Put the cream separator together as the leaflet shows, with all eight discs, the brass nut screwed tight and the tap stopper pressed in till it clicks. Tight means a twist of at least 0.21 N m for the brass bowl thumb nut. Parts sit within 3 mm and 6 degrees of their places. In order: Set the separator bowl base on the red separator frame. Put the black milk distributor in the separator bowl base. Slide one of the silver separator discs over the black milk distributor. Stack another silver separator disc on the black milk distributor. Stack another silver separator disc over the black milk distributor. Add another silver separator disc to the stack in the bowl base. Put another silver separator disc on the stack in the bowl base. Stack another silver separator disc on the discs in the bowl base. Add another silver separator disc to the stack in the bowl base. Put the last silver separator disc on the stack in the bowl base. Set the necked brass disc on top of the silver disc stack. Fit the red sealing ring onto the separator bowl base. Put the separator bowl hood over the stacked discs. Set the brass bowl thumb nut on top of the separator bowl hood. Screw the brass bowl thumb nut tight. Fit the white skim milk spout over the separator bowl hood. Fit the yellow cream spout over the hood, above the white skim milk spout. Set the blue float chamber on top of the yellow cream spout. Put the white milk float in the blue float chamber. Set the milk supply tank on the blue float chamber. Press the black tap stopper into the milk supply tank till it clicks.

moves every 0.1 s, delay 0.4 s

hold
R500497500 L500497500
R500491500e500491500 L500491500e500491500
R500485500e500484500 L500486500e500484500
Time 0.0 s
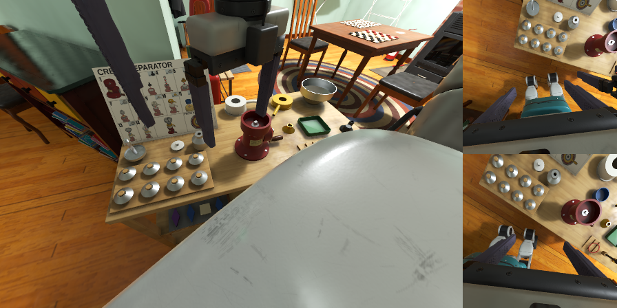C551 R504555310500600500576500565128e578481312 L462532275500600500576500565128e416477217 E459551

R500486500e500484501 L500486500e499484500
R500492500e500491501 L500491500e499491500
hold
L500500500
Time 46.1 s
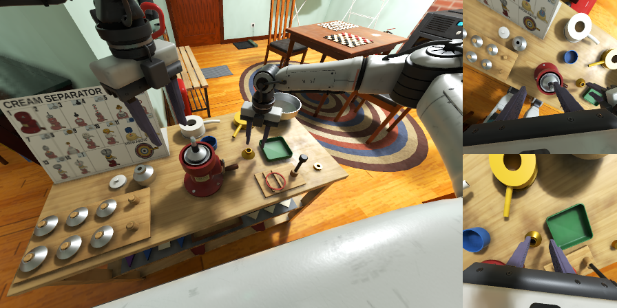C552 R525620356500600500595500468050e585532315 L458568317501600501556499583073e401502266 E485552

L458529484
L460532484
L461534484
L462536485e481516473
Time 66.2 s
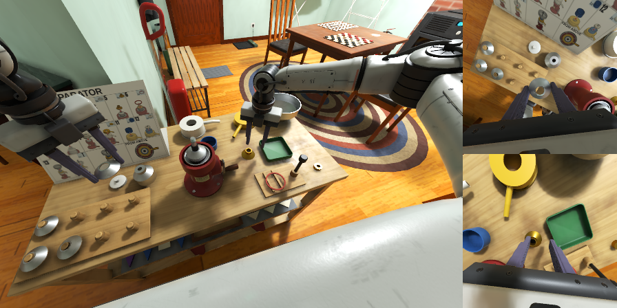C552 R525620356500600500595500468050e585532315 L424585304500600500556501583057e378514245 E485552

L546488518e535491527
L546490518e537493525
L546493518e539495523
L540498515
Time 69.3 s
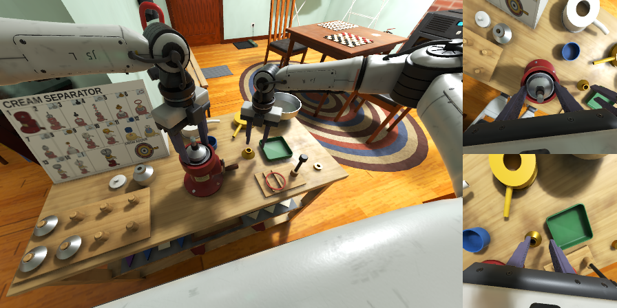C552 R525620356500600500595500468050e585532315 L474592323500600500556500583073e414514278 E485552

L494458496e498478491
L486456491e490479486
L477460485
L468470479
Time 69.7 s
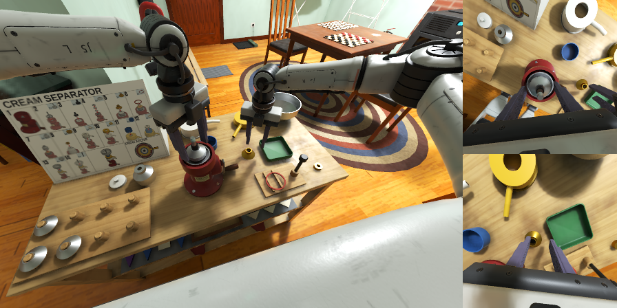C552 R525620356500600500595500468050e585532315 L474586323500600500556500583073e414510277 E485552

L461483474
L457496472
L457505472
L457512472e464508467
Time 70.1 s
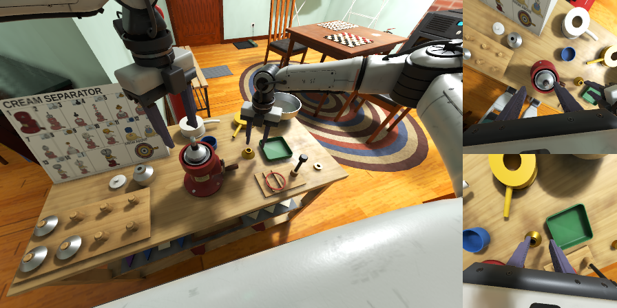C552 R525620356500600500595500468050e585532315 L468570319500600501556499583073e409503271 E485552

L458517472
L459520473
L460523473
L461525474
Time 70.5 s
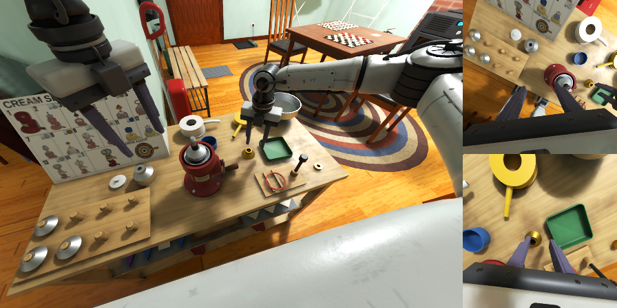C552 R525620356500600500595500468050e585532315 L447567306501600501556499583073e388504254 E485552

L462526475
L463528476e482520461
L463529476e486520461
L464530477e489522462
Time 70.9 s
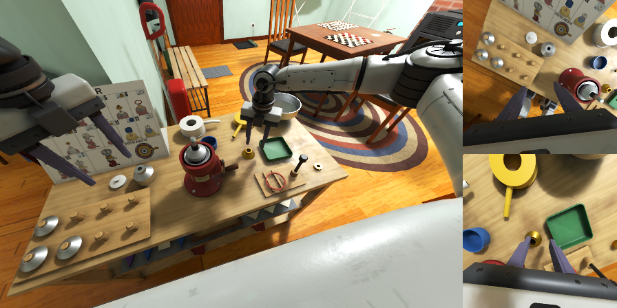C552 R525620356500600500595500468050e585532315 L431575295501600501556499583073e377511242 E485552

L465532477
L466533477
L467534478
L468536479
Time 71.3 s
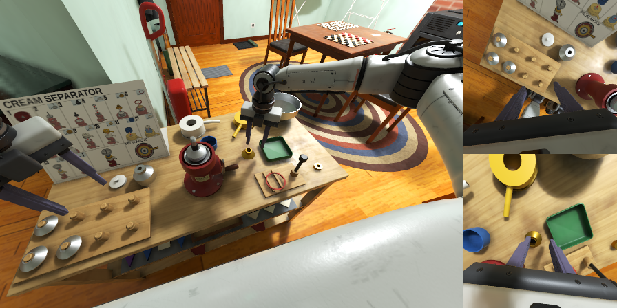C552 R525620356500600500595500468050e585532315 L414587284501600501556499583073e368521224 E485552

L470538481
L474539483
L479541486
L486537491
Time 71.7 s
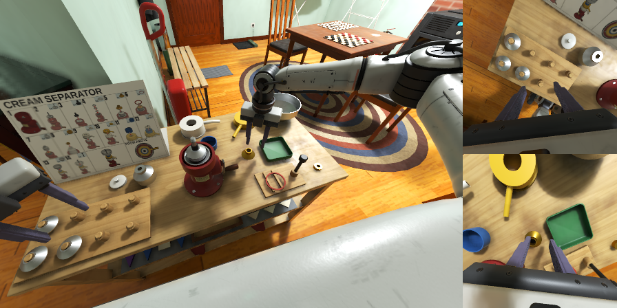C552 R525620356500600500595500468050e585532315 L397604273501600500556499583073e366533203 E485552

L494528496
L499517500
L500507501
hold
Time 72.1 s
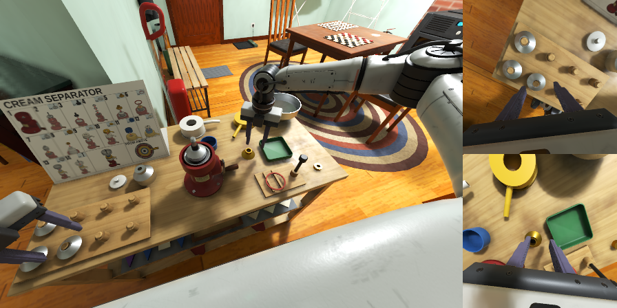C552 R525620356500600500595500468050e585532315 L387622266500600500556500583073e367537196 E485552

hold
L500500499500500500481
hold
hold
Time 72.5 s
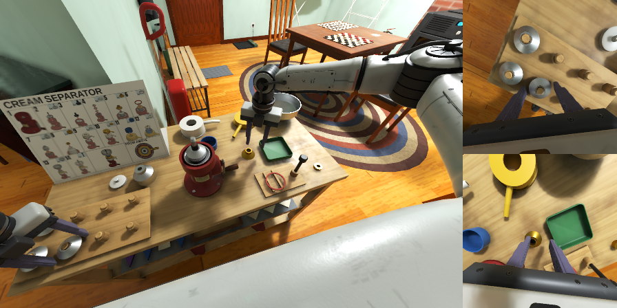C552 R525620356500600500595500468050e585532315 L386629266500600500556500583073e367537197 E485552

hold
hold
hold
L500498501
L500488501
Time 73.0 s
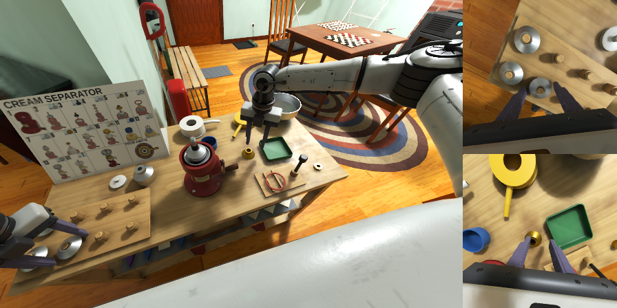C552 R525620356500600500595500468050e585532315 L386629266500600500556500583073e367537197 E485552

L502476501500500500496
L509466505
L516460511
L525460517
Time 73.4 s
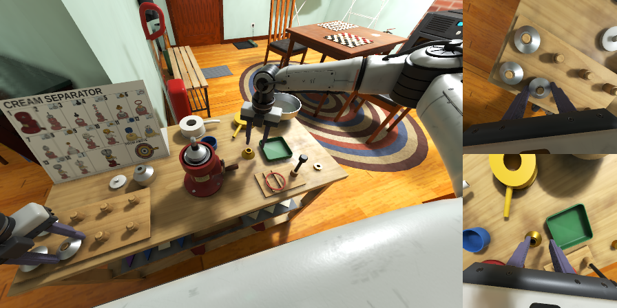C552 R525620356500600500595500468050e585532315 L386628266500600500556500583057e367537197 E485552

L531464520499500500500e497484533
L535468523e498479539
L537470524
L538472524
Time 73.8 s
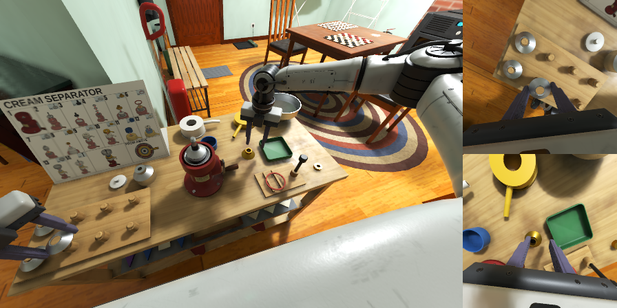C552 R525620356500600500595500468050e585532315 L389614268500600501556500583057e367536197 E485552

L539474526
L539476527
L540477526e516476542
L540477526
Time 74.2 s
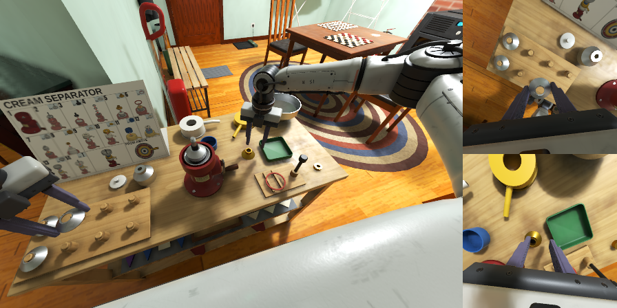C552 R525620356500600500595500468050e585532315 L404599278499600500556501583057e366528214 E485552

L540478526
L541480527
L542482528
L542483528e533484535
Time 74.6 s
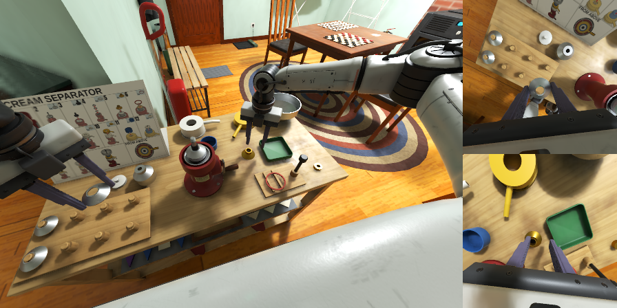C552 R525620356500600500595500468050e585532315 L424587291499600499556501583057e374515239 E485552

L542484528
L542485528
L543487528
L543492528
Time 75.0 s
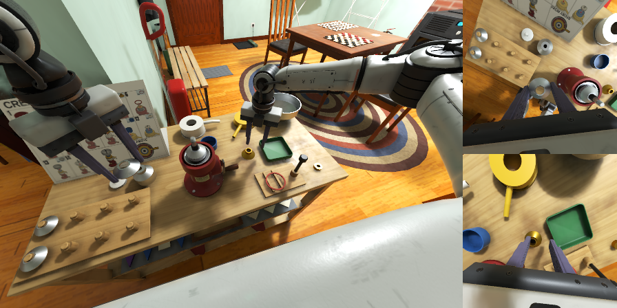C552 R525620356500600500595500468050e585532315 L441579301499600499556501583057e384510253 E485552

L540497526
L530505520e530500517
L519511514
L508509507
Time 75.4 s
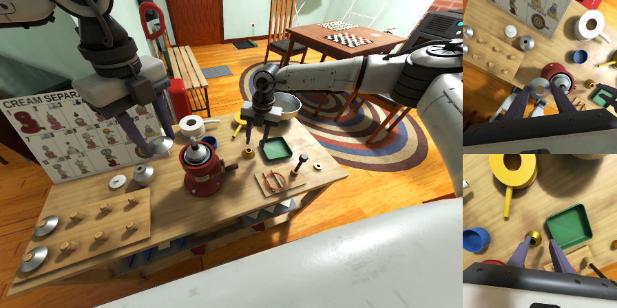C552 R525620356500600500595500468050e585532315 L462571315500600499556501583057e406505271 E485552

L502504502
hold
hold
hold
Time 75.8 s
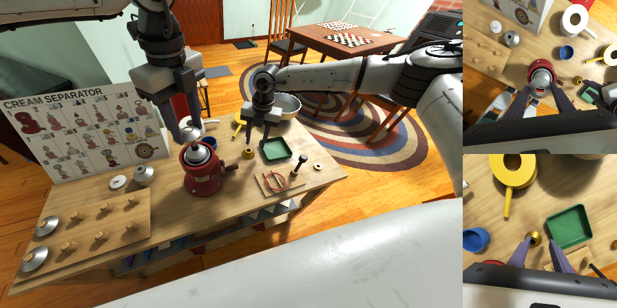C552 R525620356500600500595500468050e585532315 L474574323500600499556501583057e416506276 E485552

L499506500
L499513500
L499520500
L499524500
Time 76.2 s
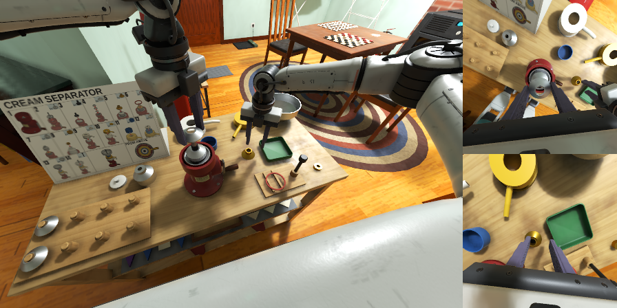C552 R525620356500600500595500468050e585532315 L474575323500600500556500583057e416506276 E485552

L500525500
L500524500
L500519499
L500513500
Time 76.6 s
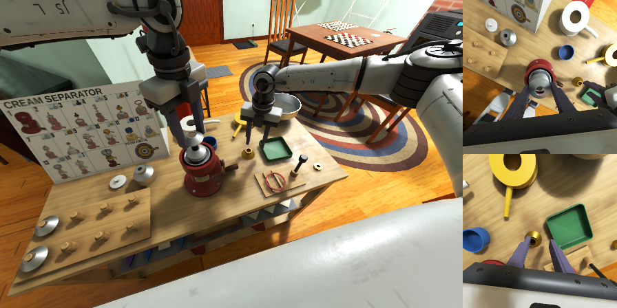C552 R525620356500600500595500468050e585532315 L474580323500600500556500583057e415509277 E485552

L500506500
hold
hold
L500501500500500500516
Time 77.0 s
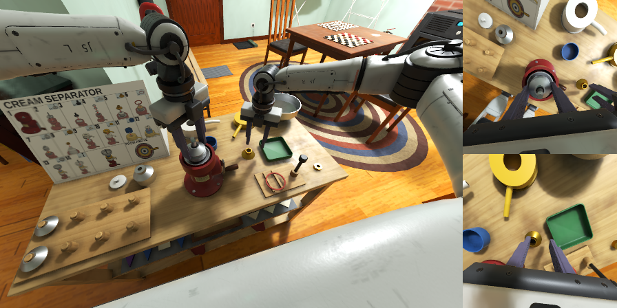C552 R525620356500600500595500468050e585532315 L474591323500600500556500583057e414514279 E485552

hold
hold
hold
L500497500
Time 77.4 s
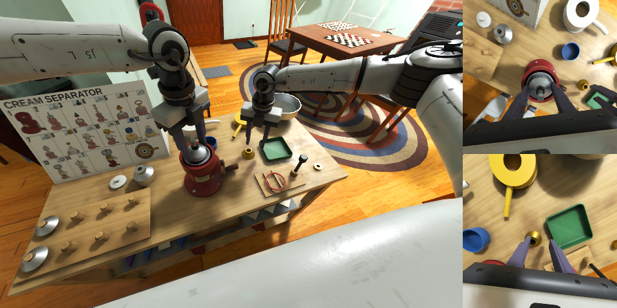C552 R525620356500600500595500468050e585532315 L474591323500600500556500583057e414514279 E485552

L500487500
L498475500
L491464497
L483459493e488479485
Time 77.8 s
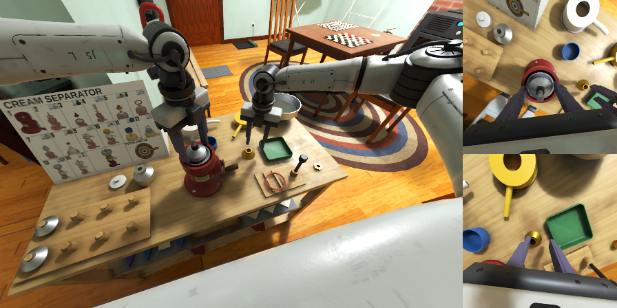C552 R525620356500600500595500468050e585532315 L474591323500600500556500583073e414514279 E485552

L471464488
L461474485
L454484483
L452492482
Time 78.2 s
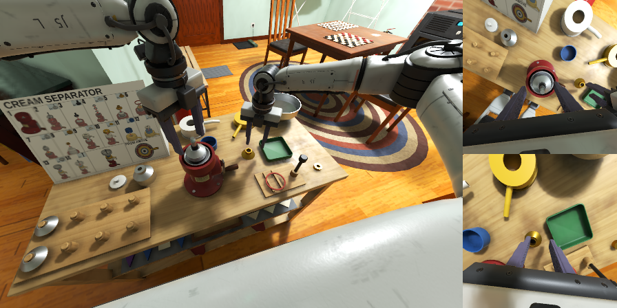C552 R525620356500600500595500468050e585532315 L471579322500600500556500583073e413510276 E485552

L451499481
L451504481e467506469
L451508482e469508467
L451510482e471513467
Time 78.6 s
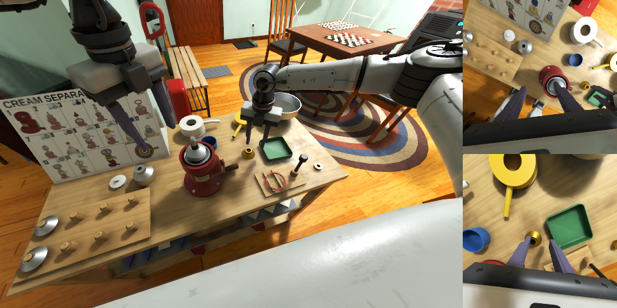C552 R525620356500600500595500468050e585532315 L450568315500600501556499583073e396505263 E485552

L452513481e474515467
L453515482e477515466
L454517482e480517467
L454519483e483517467
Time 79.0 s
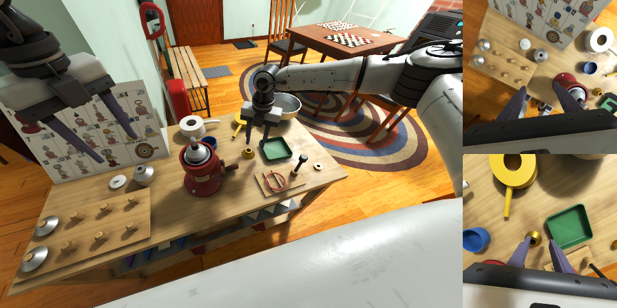C552 R525620356500600500595500468050e585532315 L431571307500600501556499583073e384508252 E485552

L454520483e486517468
L455521483e488517468
L456524483
L457526484
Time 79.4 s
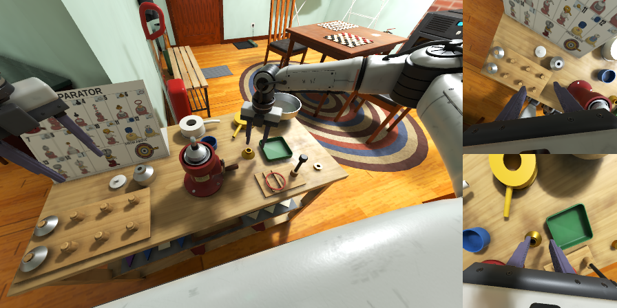C552 R525620356500600500595500468050e585532315 L408579298501600500556499583073e371517232 E485552

L458527485
L459528484
L460531485
L462534486
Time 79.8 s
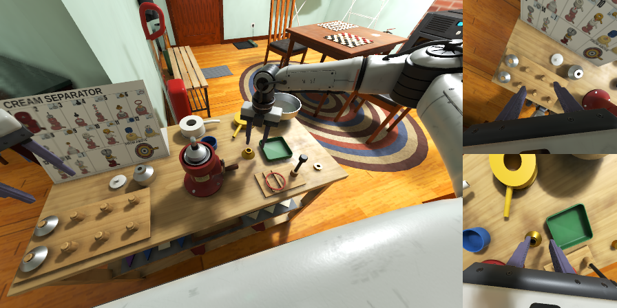C552 R525620356500600500595500468050e585532315 L390588292501600500556500583073e368523222 E485552

L466537487
L470540489
L477542492
L485542494
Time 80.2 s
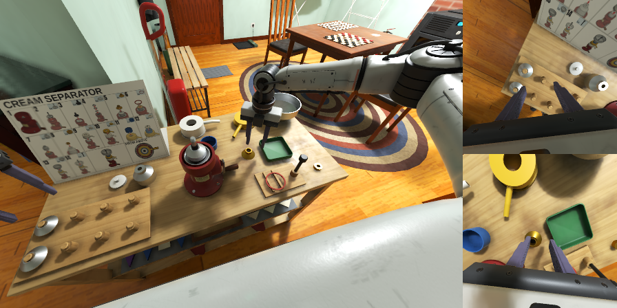C552 R525620356500600500595500468050e585532315 L372601285500600500556500583073e366530211 E485552

L493534497e501503505
L498524500e500501505
L500512500e500500503
hold
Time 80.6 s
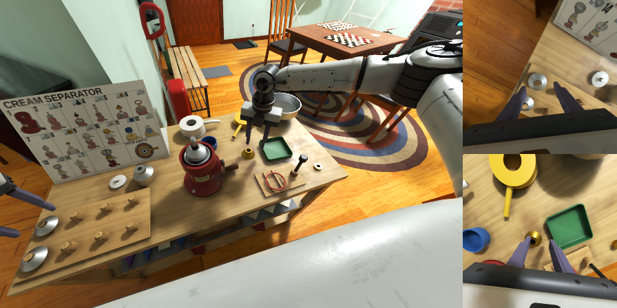C552 R525620356500600500595500468050e585532315 L360620280500600500556500583073e366534208 E485552

hold
hold
L500500501500500500481
hold
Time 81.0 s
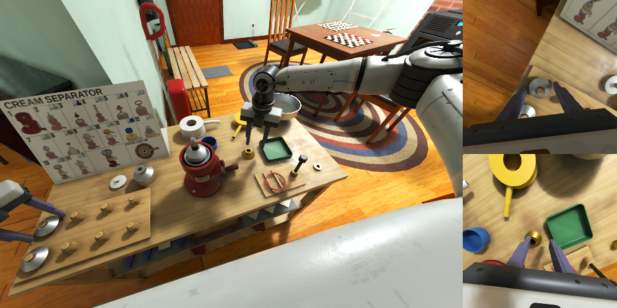C552 R525621356500600500595500468050e585532315 L359629280500600500556500583073e366536210 E485552

L500500500
hold
hold
hold
L500498500
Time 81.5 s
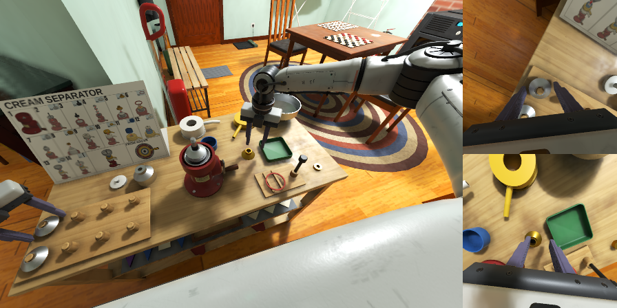C552 R525621356500600500595500468050e585532315 L359629280500600500556500583073e366536210 E485552

L500488500
L502475501500500500496
L509464503
L518458507
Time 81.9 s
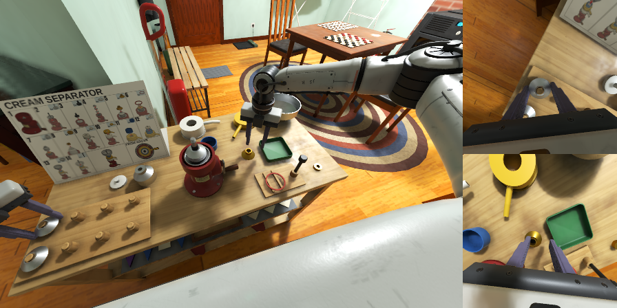C552 R525621356500600500595500468050e585532315 L359629280500600500556500583057e366536210 E485552

L528459511
L536464513
L540469515e501489517
L543472517e502485523
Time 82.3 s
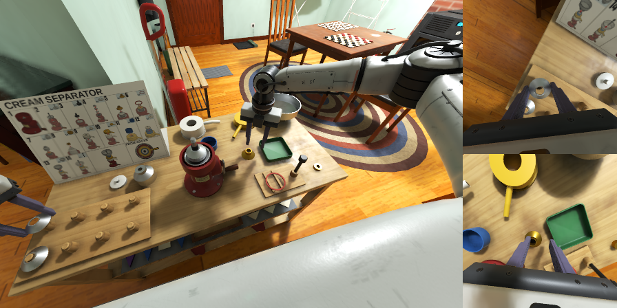C552 R525621356500600500595500468050e585532315 L362617281500600500556500583057e366534207 E485552

L545474517e503485525
L546477517e505485529
L547479518
L547481518
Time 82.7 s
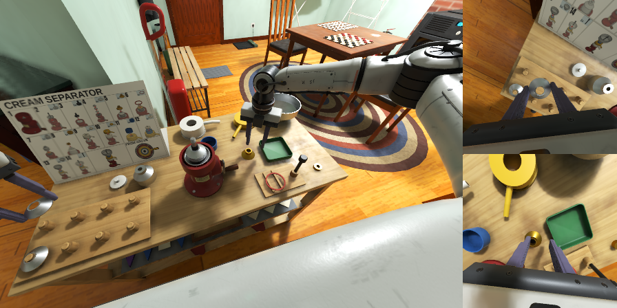C552 R525620356500600500595500468050e585532315 L376602286499600500556500583057e366531212 E485552

L548482518
L548482518
L548483519e518482536
L549485519e522481536
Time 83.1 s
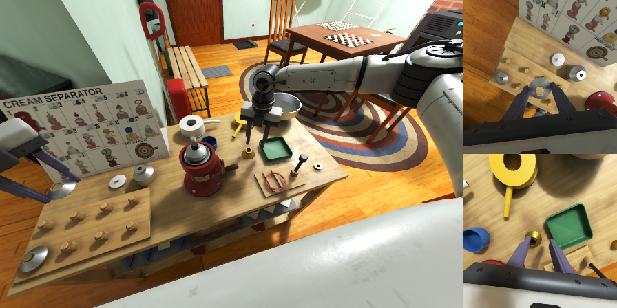C552 R525620356500600500595500468050e585532315 L399590295499600500556501583057e369522228 E485552

L549486519e524484535
L549487519e527487535
L549487519e530487534
L549488519
